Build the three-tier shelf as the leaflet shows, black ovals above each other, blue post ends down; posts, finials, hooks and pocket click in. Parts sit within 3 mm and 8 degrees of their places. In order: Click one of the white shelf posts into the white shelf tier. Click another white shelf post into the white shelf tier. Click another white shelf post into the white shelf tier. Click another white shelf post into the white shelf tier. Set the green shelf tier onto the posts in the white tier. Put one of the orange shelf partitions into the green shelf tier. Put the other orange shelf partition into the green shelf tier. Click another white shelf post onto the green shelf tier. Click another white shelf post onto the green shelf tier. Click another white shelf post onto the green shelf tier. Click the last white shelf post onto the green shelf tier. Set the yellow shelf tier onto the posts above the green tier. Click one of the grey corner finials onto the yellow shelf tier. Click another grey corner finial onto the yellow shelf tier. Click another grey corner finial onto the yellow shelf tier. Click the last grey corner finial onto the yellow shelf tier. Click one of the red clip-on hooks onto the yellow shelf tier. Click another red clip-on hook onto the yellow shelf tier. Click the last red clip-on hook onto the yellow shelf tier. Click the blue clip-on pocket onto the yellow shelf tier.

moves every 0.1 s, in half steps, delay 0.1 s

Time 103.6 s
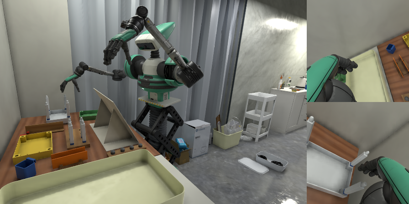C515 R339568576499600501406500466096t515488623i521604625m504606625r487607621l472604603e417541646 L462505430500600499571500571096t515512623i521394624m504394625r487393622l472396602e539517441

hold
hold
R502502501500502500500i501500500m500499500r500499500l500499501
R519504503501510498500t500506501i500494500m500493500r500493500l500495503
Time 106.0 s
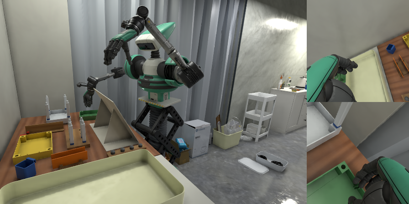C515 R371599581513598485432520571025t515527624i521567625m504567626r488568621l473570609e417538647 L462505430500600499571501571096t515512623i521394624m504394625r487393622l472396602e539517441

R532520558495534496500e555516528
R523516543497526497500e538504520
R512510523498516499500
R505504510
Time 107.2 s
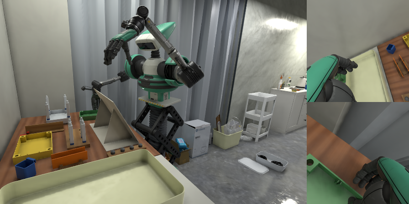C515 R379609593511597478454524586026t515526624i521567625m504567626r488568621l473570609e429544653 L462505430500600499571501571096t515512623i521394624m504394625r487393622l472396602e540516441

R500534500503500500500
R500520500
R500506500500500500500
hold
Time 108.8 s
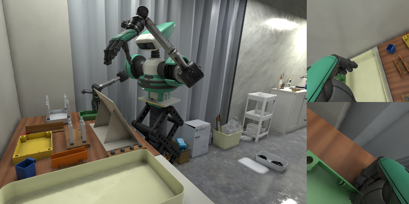C515 R378615593512597479454524586003t515536624i521554626m504553625r488555622l472556609e428544652 L462505430500600499571501571096t515512623i521394624m504394625r487393622l472396602e540516441

Rt501507498i500495499m500498499r500494500l500495500
Rt503522490i499486495m501493496
Rt505535480i498478490m501489493
Rt506538477i498478489m501488493r501493497
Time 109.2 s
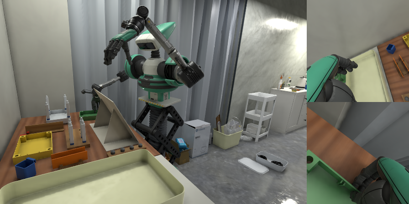C515 R378615593512597479454524586000t515538624i521553625m504552625r487549622l472551609e428544652 L462505430500600499571501571096t515512623i521394624m504394625r487393622l472396602e540516441

R500500500i498478489m501488493
Rt505538478l500499500
Rr502493497
Rt504539477m497487493r502494497
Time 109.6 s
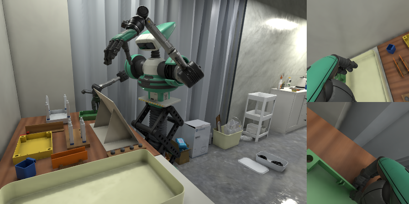C515 R378615593511597479454524586000t517539624i521551625m509551625r487547622l472549609e428544652 L462505430500600499571501571096t515512623i521394624m504394625r487393622l472396602e540516441

hold
hold
Rm502491495
R502498501
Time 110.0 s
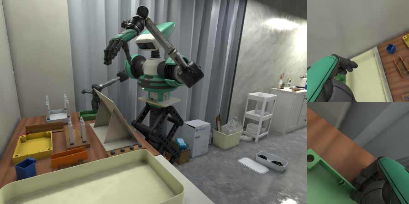C515 R378615593511597479454524586000t516539624i521552625m502549624r488547622l472549609e428544652 L462505430500600499571501571096t515512623i521394624m504394625r487393622l472396602e540516441

R502484501
R500470500
R498458499
R500456500
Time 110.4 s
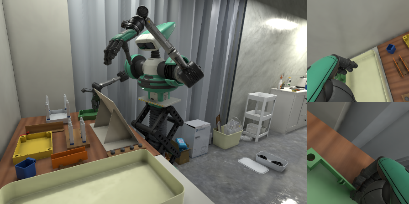C515 R379612593511597479454524586000t516539624i521552625m502549624r488546621l472549609e428544653 L462505430500600499571501571096t515512623i521394624m504394625r487393622l472396602e540516441

R500458500t503539477i498478488r501497498
R500466500
R500480500
Ri498477488r500498499
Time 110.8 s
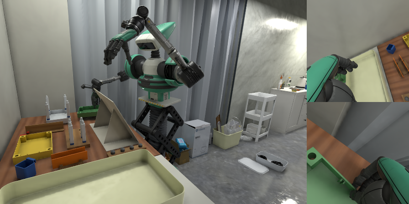C515 R378604593511597479454523586000t516539624i521552625m503549624r488545620l472549609e429544653 L462505430500600499571501571096t515512623i521394624m504394625r487393622l472396602e540516441

hold
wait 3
R501498498
hold
hold
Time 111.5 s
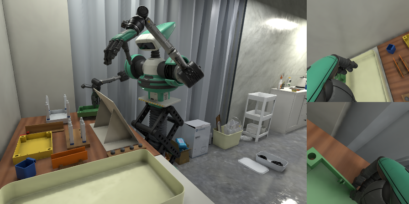C515 R379604593511597480454523586000t516539624i521552625m502549624r488546621l472549609e429544653 L462505430500600499571501571096t515512623i521394624m504394625r487393622l472396602e540516441

hold
R494472498497508500500t502539477
R488442498496520499500e484490494
R475416495496530499500e464470490
R464404493498536499500e446450486
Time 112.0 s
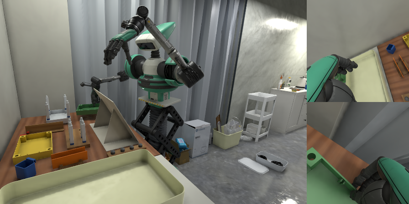C515 R378601593510597478457524587000t516539624i521552625m502549624r488546621l472549609e428543653 L462505430500600499571501571096t515512623i521394624m504394625r487393622l472396602e540517441

R452398488498540499500e437438478
R448398484496540499500e438434471
R443402481496540499500
R443408481497538500500
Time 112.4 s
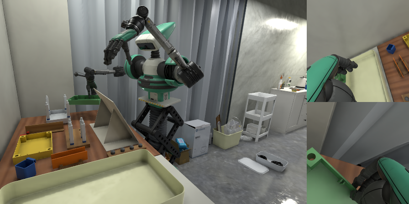C515 R369580590504597475484525595000t516539623i521552625m502549624r488546621l472549609e417532649 L462505430500600499571501571096t515512623i521394624m504394625r487393622l472396602e540517441

R452426483497530500500
R463448485499522502500
R473466488499516502500t501538477i498476487
R484480491497510500500
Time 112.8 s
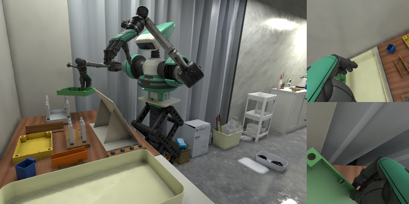C515 R359566587499597474504526596000t516539623i521552625m502549624r488546621l472549609e407520642 L462505429500600499571501571096t515512623i521394624m504394625r487393622l472396602e540516441

hold
hold
hold
R500498500
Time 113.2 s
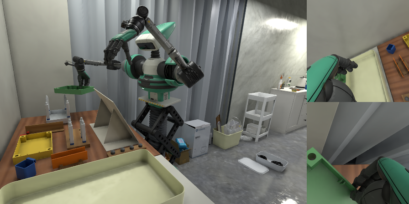C515 R356563585498596473510527596000t516539623i521552625m502549624r488546621l472549609e406517640 L462505430500600499571501571096t515512623i521394624m504394625r487393622l472396602e540516441

R498498499499500502500
R484488491499508502500
R463478482499518502500
R436474467499528502500
R420478455499534502500
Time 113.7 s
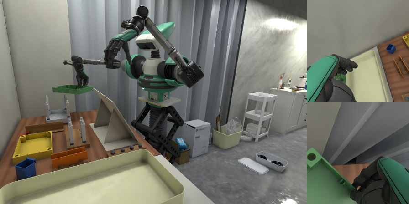C515 R353561584496596474515527595000t515539623i521552625m502549624r488546621l472549609e404513637 L462505430500600499571501571096t515512623i521394624m504394625r487393622l472396602e540516441

R412484446499538502500
R414488440496538502500e461434375
R419492434497538503500e470448359
R425492428498538506500e475480353
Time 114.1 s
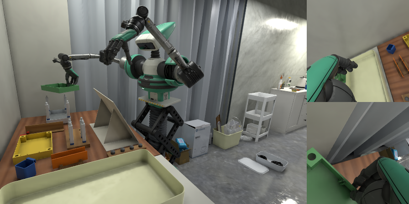C515 R336559573490596475538526588000t515539623i521552625m502549624r488546621l472549609e395498616 L462505430500600499571501571096t515512623i521394624m504394625r487393622l472396602e540517441

R442500420498536506500
R461508417496534505500t500538477i498475486r500498499
R487518416497534503500
R519528416497536503500
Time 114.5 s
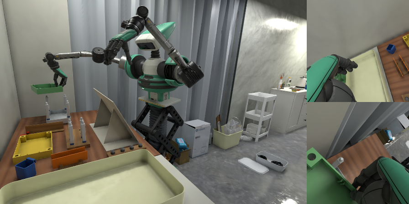C515 R324559557482596478559528576000t515539623i521552625m502550624r488546621l472549609e391500587 L462505429500600499571501571096t515512623i521394624m504394625r487393622l472396602e540516441

R535532430497532503500
R539528454497526503500
R529520478496518502500
R515510492497508500500
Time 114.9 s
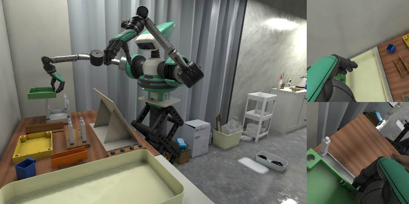C515 R328565544477596482573529562000t515539623i521552625m502550624r487547621l472549609e392503578 L462506429500600499571501571096t515512623i521394624m504394625r487393622l472396602e540516441

hold
hold
hold
hold
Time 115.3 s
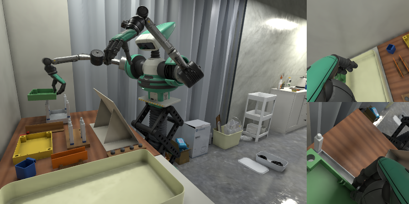C515 R330567542477596483576529558000t515539623i521552625m502550624r487547621l472549609e392503579 L462505430500600499571501571096t515512623i521394624m504394625r487393622l472396602e540516441

hold
R500496503500500503500
R499496504
hold
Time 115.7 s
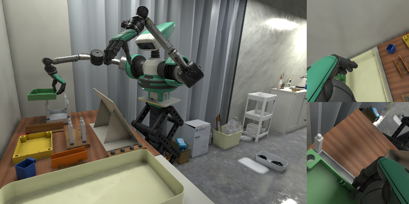C515 R331567542476596483576529558000t515539623i521552625m502550624r487547621l472549609e392503579 L462505430500600499571501571096t515512623i521394624m504394625r487393622l472396602e540516441

hold
hold
R510500516
R520504535500498500500e499470551
R528506547500496500500
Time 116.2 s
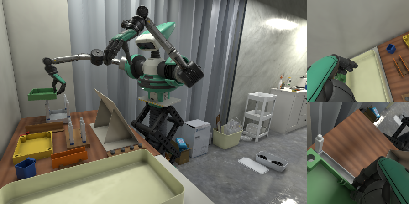C515 R331567544476596483576529558000t515539623i521552625m502550624r487547621l472549609e392502581 L462505429500600499571501571096t515512623i521394624m504394625r487393622l472396602e540517441

R528506547500496500500
R529506546502496501500
R528506545502496501500
R526506540500496500500
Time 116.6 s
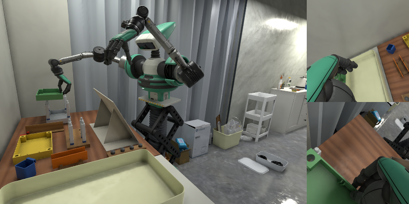C515 R336569552477596483575529560000t515539623i521552625m502550624r487547621l472549609e392496594 L462505430500600499571501571096t515512623i521394624m504394625r487393622l472396602e540516441

R523504535
R515500523500498500500
hold
hold
